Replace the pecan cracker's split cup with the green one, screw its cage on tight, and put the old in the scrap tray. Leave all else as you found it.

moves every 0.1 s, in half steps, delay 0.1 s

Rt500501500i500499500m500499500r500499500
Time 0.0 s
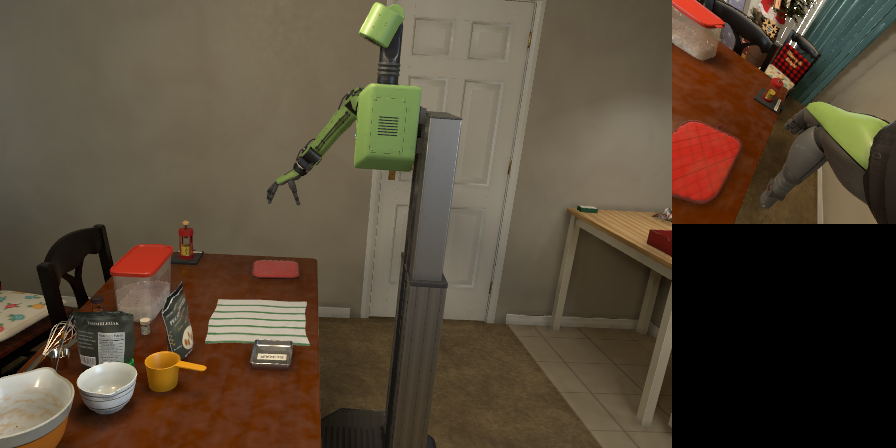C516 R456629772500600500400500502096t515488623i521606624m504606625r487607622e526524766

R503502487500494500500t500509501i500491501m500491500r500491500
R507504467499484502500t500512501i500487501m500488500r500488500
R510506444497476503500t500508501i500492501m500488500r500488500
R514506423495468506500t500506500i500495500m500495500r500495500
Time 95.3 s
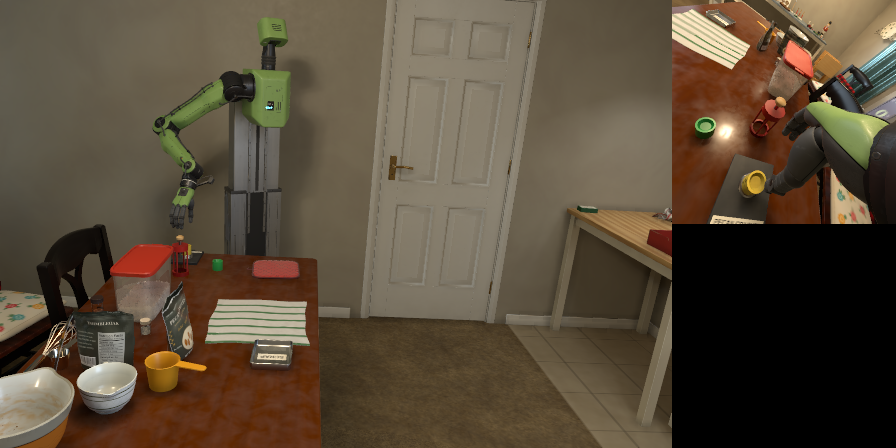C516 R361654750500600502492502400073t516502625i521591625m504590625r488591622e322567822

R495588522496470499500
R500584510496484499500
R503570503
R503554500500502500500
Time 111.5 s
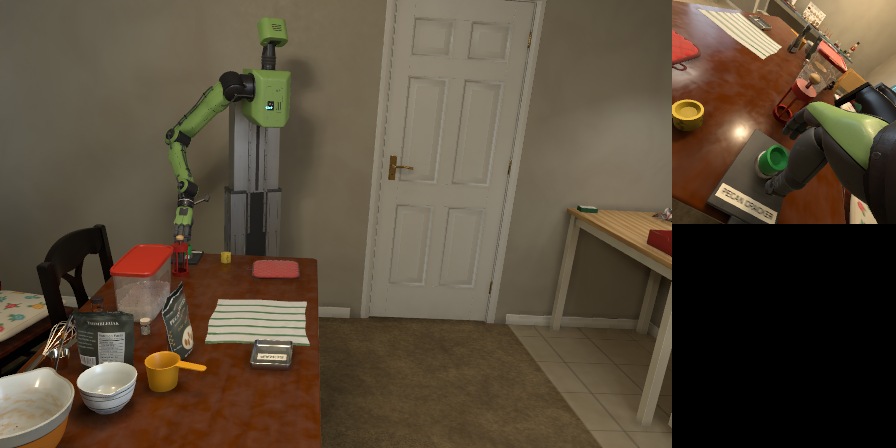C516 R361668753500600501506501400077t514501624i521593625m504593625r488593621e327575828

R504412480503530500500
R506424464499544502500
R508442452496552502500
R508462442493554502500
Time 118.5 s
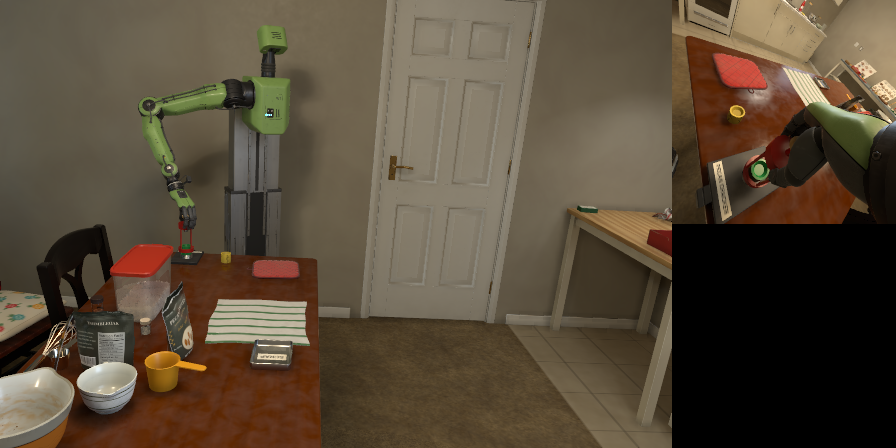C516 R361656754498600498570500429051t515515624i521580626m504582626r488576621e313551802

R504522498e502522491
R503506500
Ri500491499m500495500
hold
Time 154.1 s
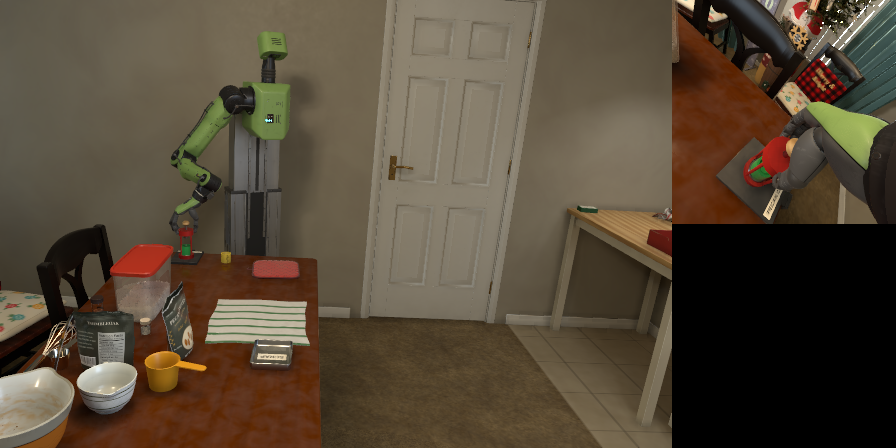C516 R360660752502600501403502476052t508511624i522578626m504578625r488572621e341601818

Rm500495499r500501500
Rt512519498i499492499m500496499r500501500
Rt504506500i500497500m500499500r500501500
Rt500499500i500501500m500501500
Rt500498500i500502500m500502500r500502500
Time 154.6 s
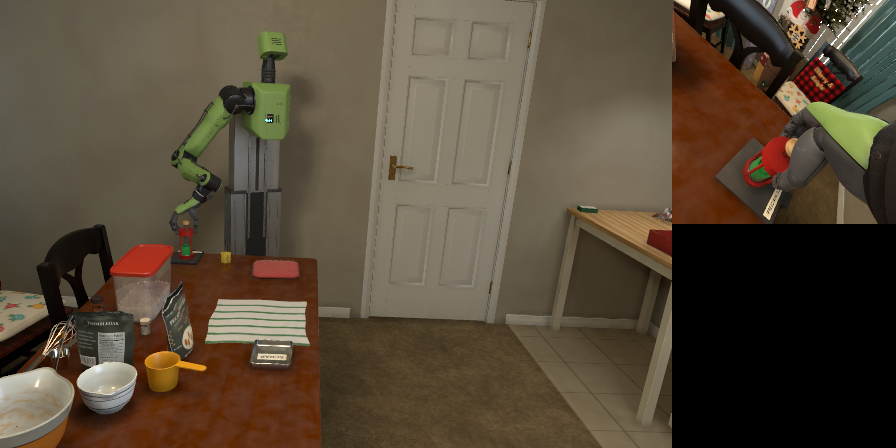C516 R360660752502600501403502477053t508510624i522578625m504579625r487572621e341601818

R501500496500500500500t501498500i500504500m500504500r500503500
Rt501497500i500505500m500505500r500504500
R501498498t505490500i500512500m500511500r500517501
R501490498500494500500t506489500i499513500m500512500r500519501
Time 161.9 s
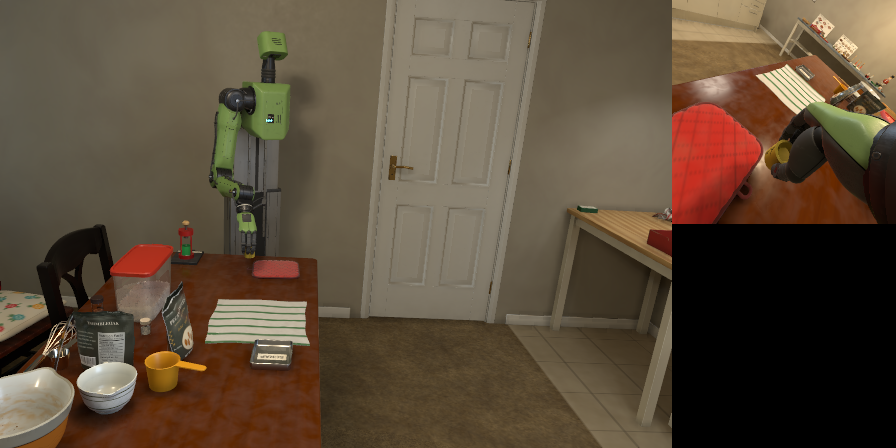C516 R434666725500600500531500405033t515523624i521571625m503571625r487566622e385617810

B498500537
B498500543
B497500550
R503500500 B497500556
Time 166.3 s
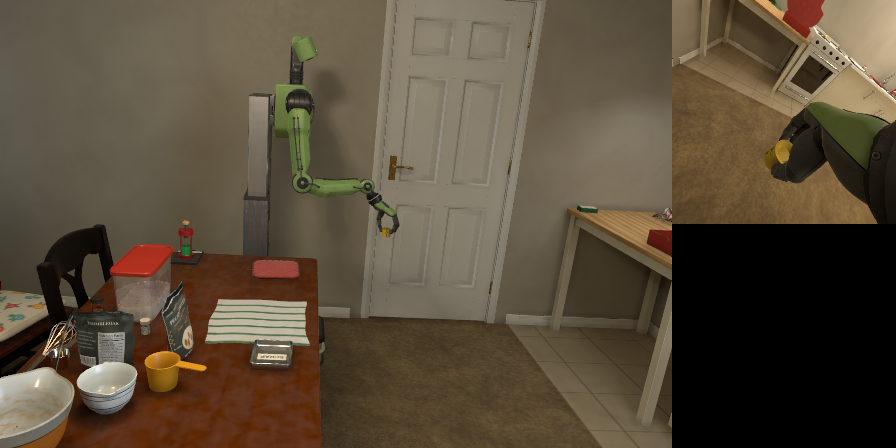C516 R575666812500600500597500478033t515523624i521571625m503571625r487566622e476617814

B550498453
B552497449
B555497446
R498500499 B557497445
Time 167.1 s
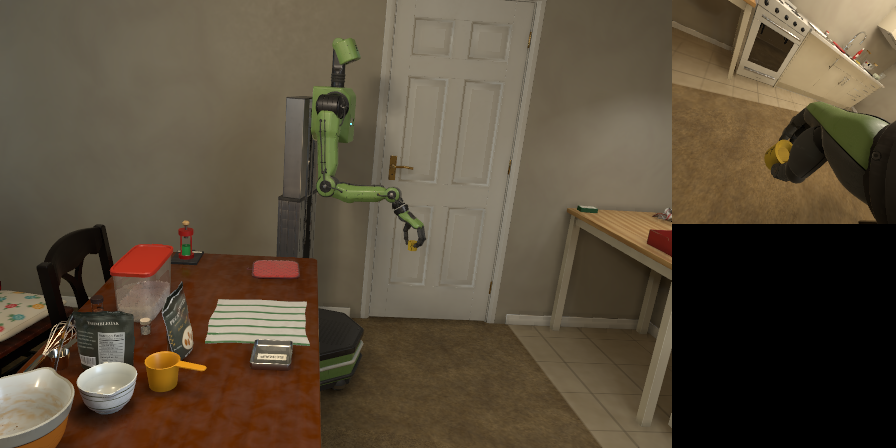C516 R598666764500600500584500445033t515523624i521571625m503571625r487566622e505617801

B567496436
B568495434
B570495432
B571495433
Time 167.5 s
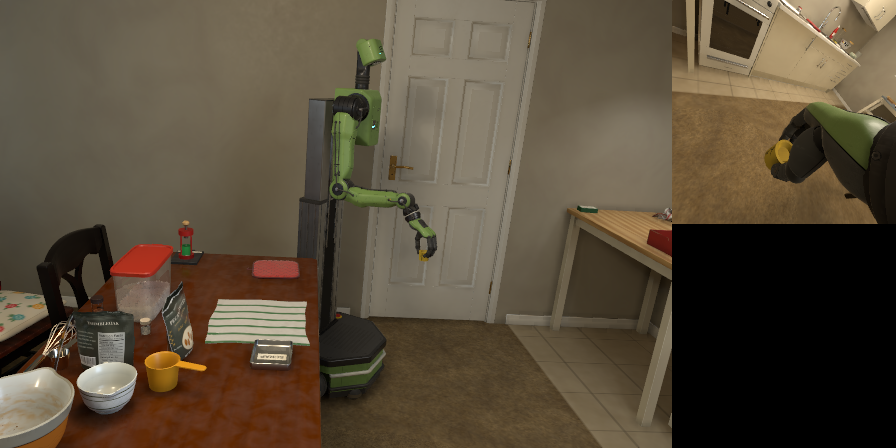C516 R603666733500600500570500429033t515523624i521571625m503571625r487566622e520617789

B572495432
B572495431
Rt500516496i500490498m501494498 B573495431
B574495431
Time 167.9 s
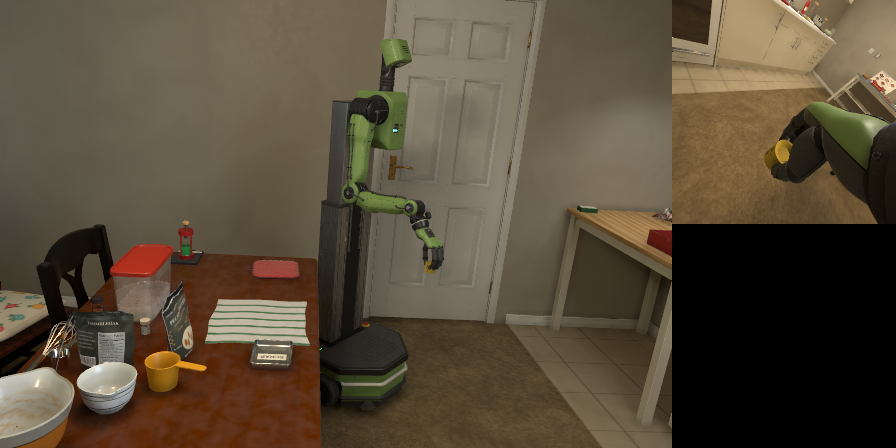C516 R602666704500600500555500417033t515523624i521571625m504571625r487566622e533617772

B574495430
B575495429
B575495429
B574495429
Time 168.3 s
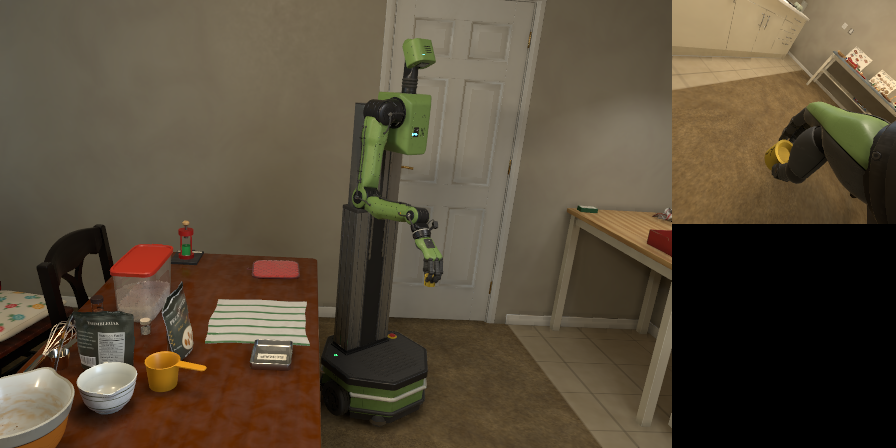C516 R594666671500600500535500406033t514523624i521571625m504571625r487566622e542617753

B573495430
B573495431
B572495432
B572495432
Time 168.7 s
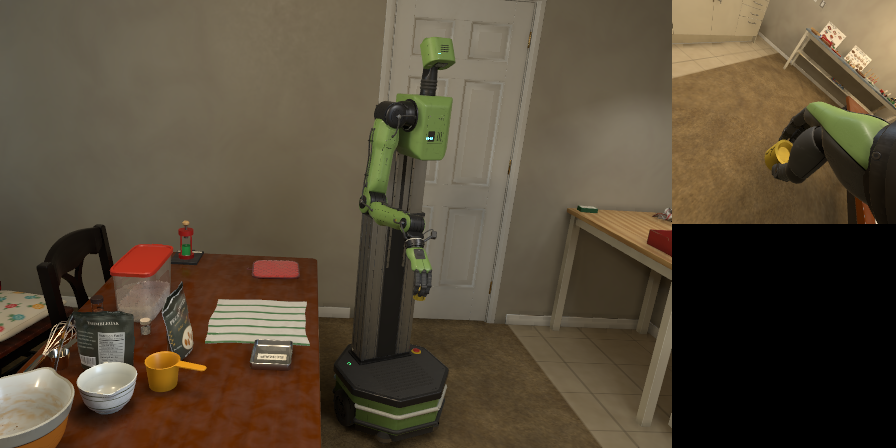C516 R576666638500600500510500401033t514523624i521571625m504571625r487566622e546617733

Rt502516496 B571495434
B570495435
B568496436
B567496438
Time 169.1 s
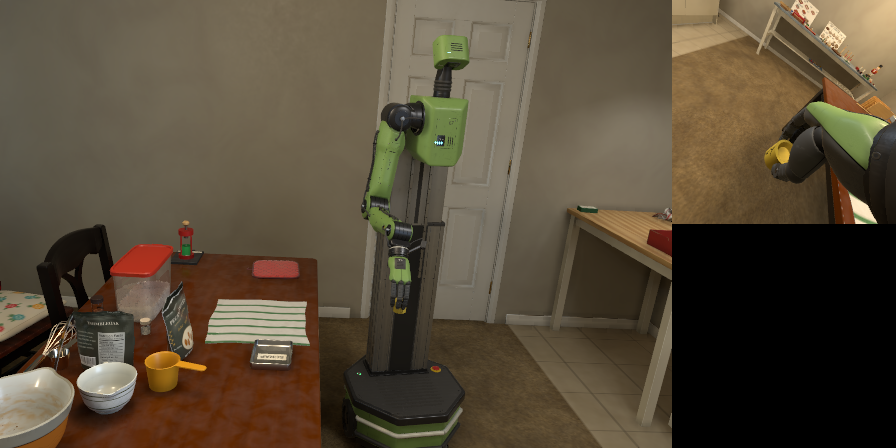C516 R556666614500600500489500401033t515523624i521571625m504571625r487566622e546617713

B566496439
B563496441
B561497443
B560497445
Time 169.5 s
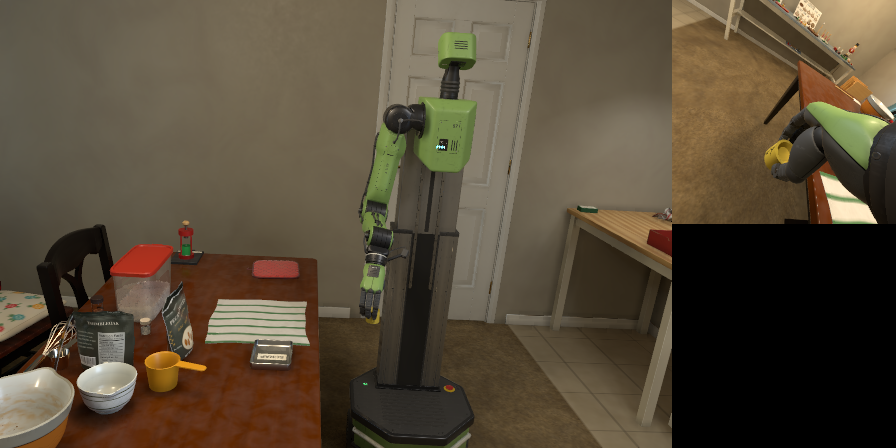C516 R536666598500600500473500404033t515523624i521571625m504571625r487566622e542617695

B557497447
B555497448
B552497451
B550498454
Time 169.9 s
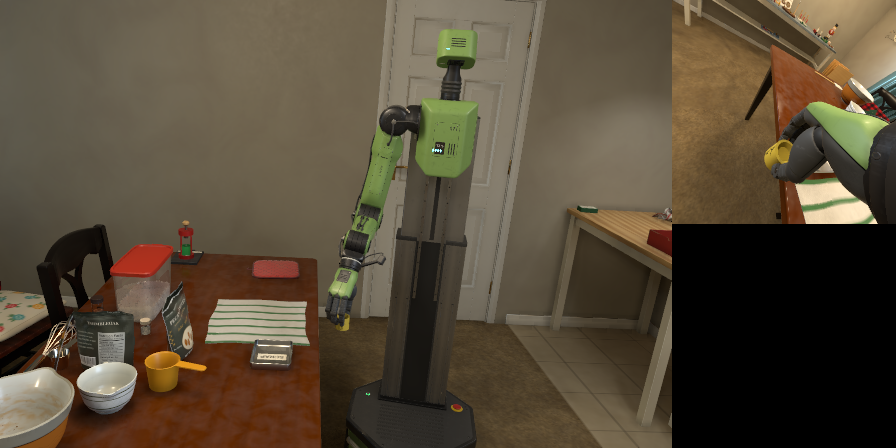C516 R513666586500600500457500410033t515523624i521571625m504571625r487566622e536617681

B548498458
B545498459
R500500500t503516496 B541498462
B538499465
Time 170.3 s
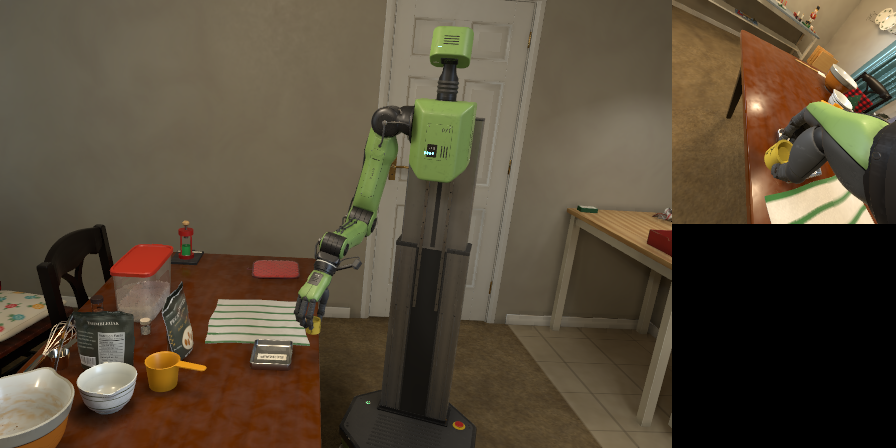C516 R494666579500600500445500417033t515523624i521571625m504571625r487566622e530617670

R502498501 B536499468
B533499470
B529499474
B526500478
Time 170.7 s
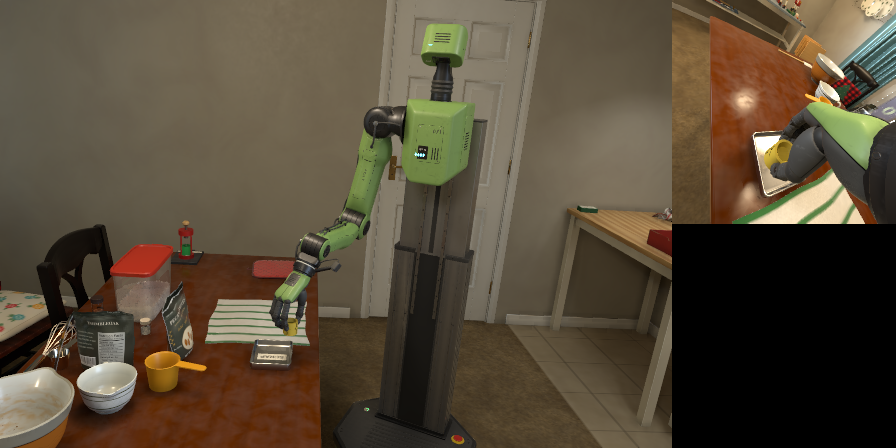C516 R479666575500600500437500422033t516523624i521572625m504571625r487566622e524617662

B523500481
B519500482
B515500485
R502498501 B512500488
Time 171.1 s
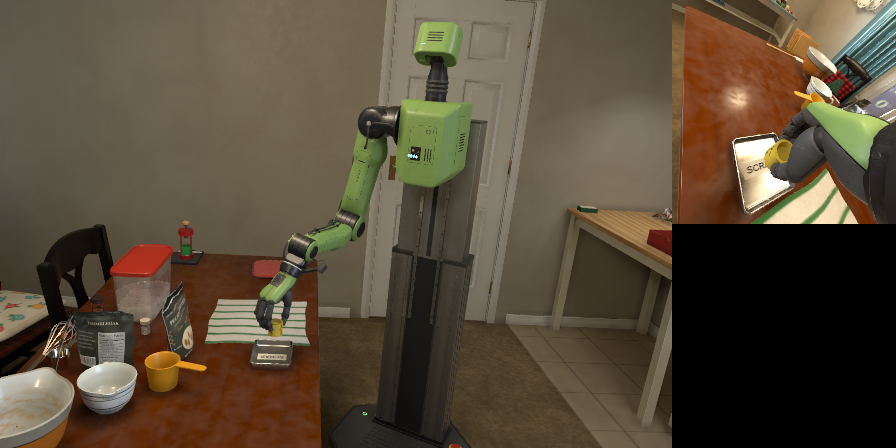C516 R470666573500600500433500426033t516523624i521572625m504571625r487566622e520617658

B509500490
Rt500516496i499489498 B505500493
hold
hold
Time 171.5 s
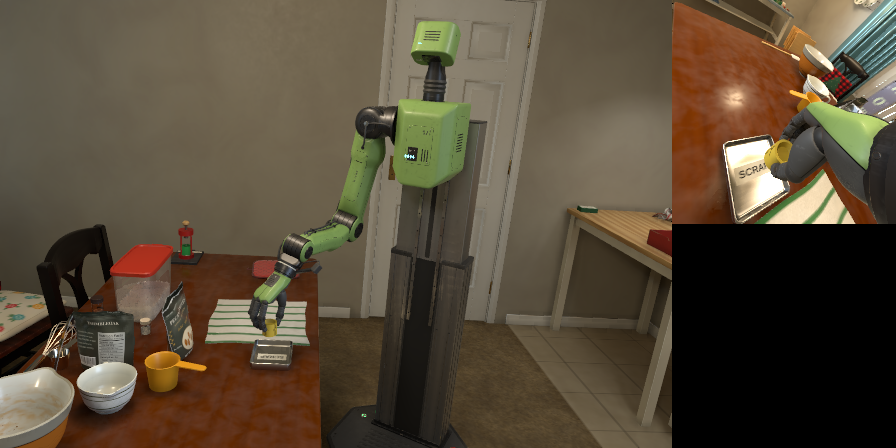C516 R468666573500600500432500427033t516523624i521572625m504571625r487566622e519617657

R502502501 B500500500
R504520498500498500500
R507540498500494500500
R508550499500494500500
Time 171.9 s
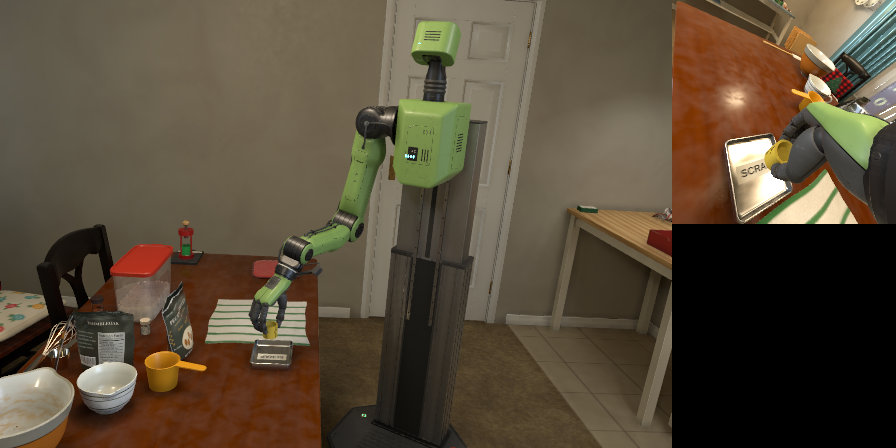C516 R469672573500600500434500425033t515523624i521571625m504571625r487566622e520617656

R508550499500496500500
R506544499500496500500
R503538500
R501532498500498500500
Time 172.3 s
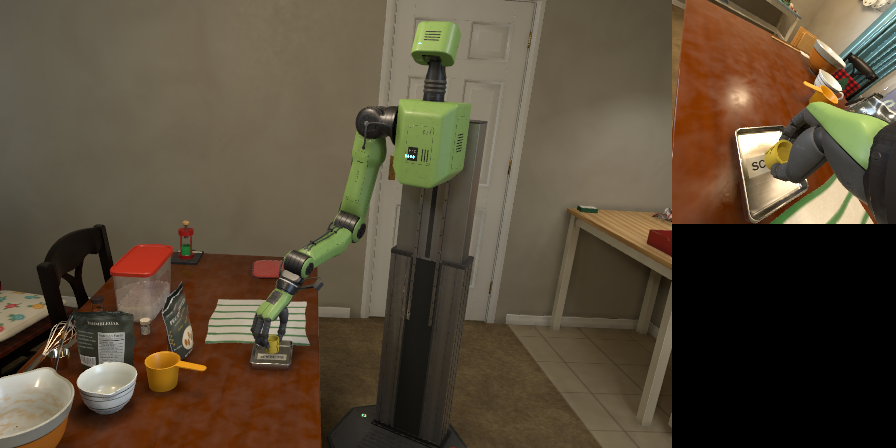C516 R470681573500600500435500424033t515523624i521571625m504571625r487566622e521617654

R501524498
hold
R500502500
hold
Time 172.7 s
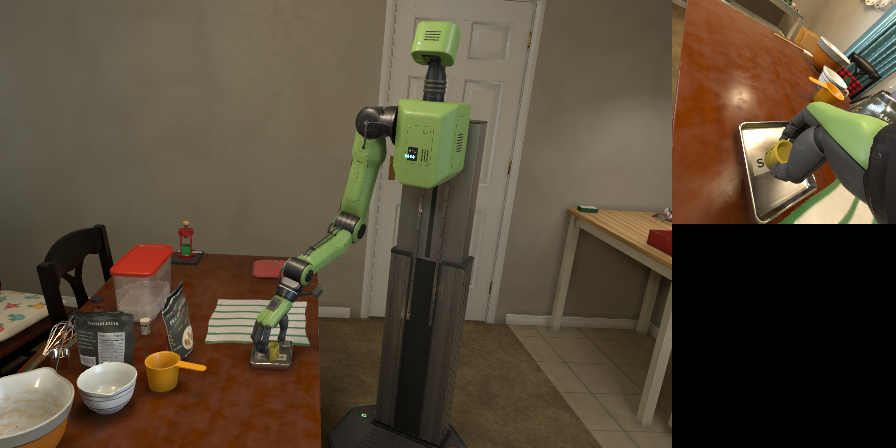C516 R470684573500600500436500423035t515522624i521572625m504572625r487567622e521617653

hold
Rt501512497i500492498m500496498
Rt500504499i500497499m500498499
Rt500499500i500501500m500501500r500501500
Rt500498500i500502500m500502500r500503500
Rt500497500i500503500m500504500r500504500
Rt500496500i500504500m500504500r500505500
Rt500489500i500511500m500511500r500516500
Rt500482500i500518500m500518500r500519501
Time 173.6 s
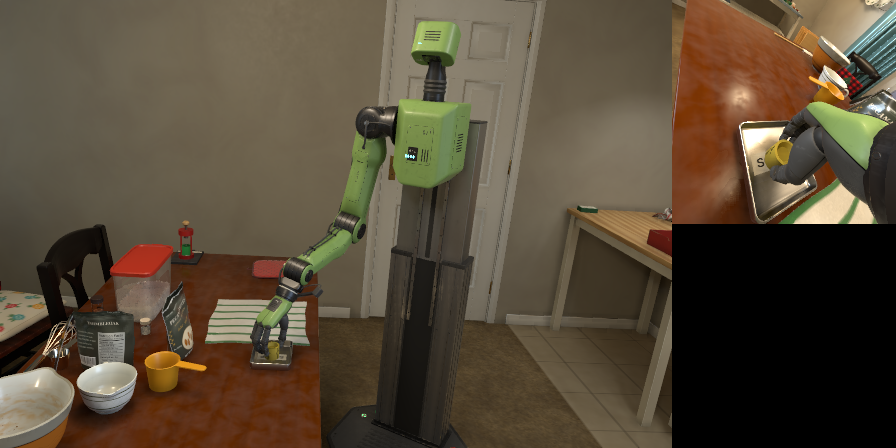C516 R470684573500600500436500423047t515516624i521578625m504578625r487575622e521617653

Rt500484500r500517500
Rm500509500r500511499
hold
Ri500501500
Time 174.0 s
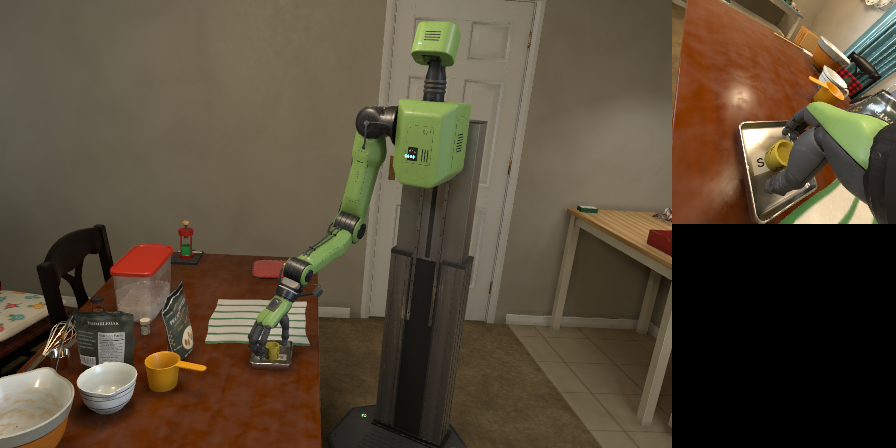C516 R470684573500600500436500423077t515501624i521593625m504593625r487593622e521617653

hold
hold
R500496500
R500484500
R500470500500502500500
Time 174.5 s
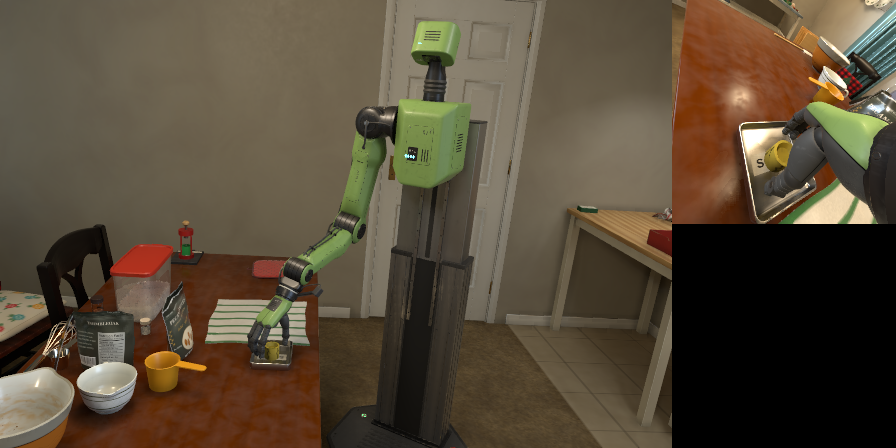C516 R470681572500600500436500424078t515500624i521593625m504593625r487594621e521617654

R500448500500504500500
R500428503500504500500
R500410513500506500500
R503396525500510500500
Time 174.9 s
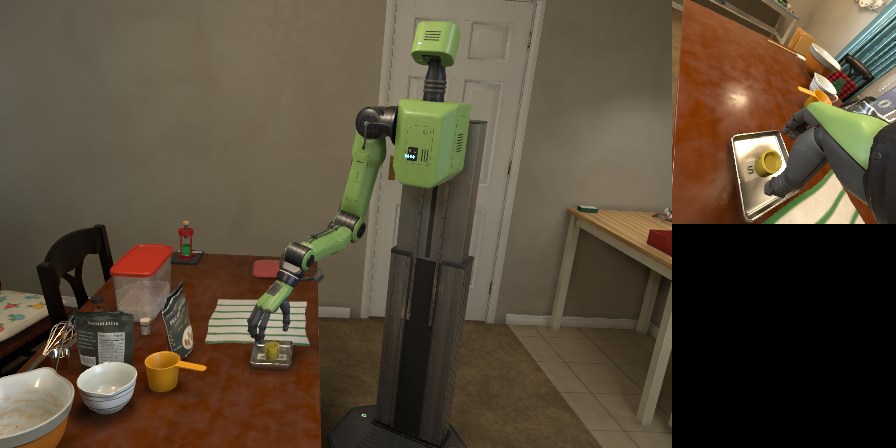C516 R470667574500600500433500426078t515500624i521593625m504593625r487594621e520617658

R503394544501514498500
R502402561501520498500
R504416568500522500500
R504430565500522500500
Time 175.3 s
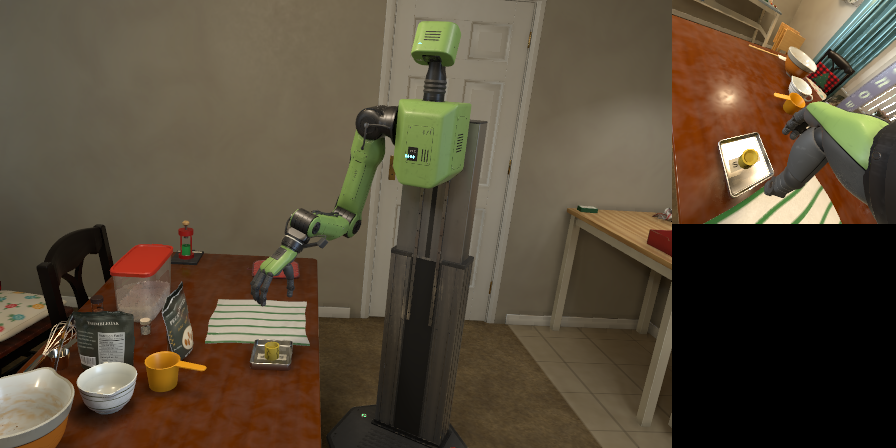C516 R471645586500600499424499435078t515500624i521593625m504593625r487594621e516615669

R503448554501518498500
R501462537503514500500
R501480521503508500500
R501492508500504500500
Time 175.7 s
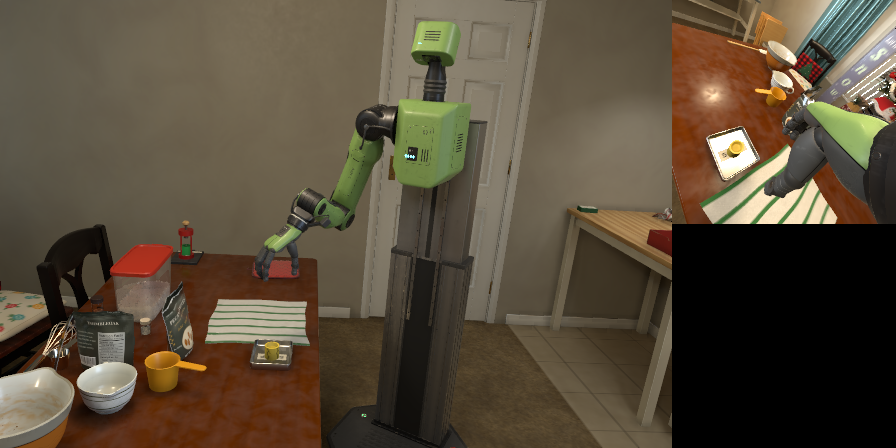C516 R472637595500600500417500444078t515500624i521593625m504593625r487594621e512613676

hold
hold
hold
hold
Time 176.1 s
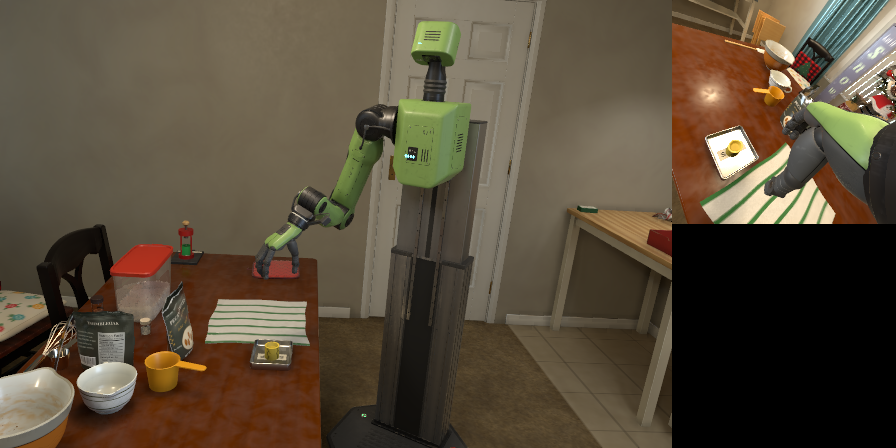C516 R471636595500600500417500445078t515500624i521593625m504593625r487594621e512613676

hold
hold
hold
hold
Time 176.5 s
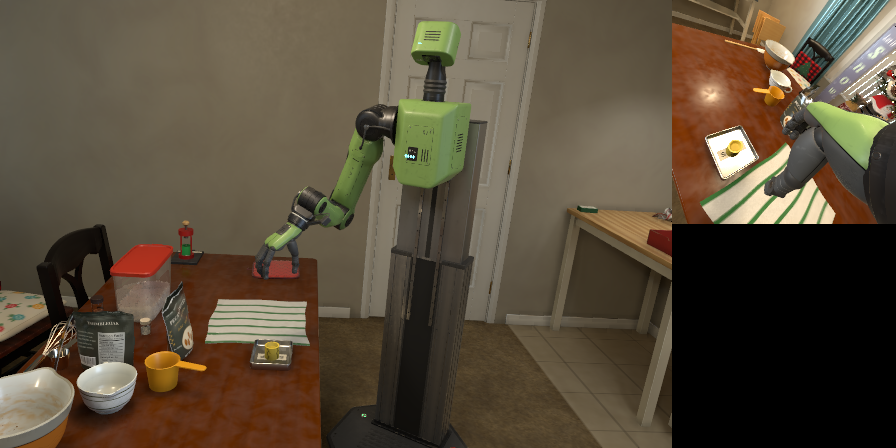C516 R471636595500600500417500445078t515500624i521593625m504593625r487594621e512613676

hold
hold
hold
hold
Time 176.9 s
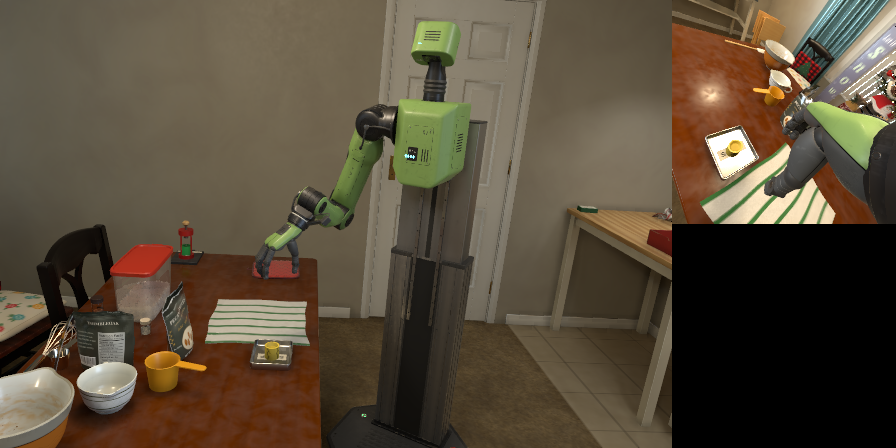C516 R471636595500600500417500445078t515500624i521593625m504593625r487594621e512613676

done
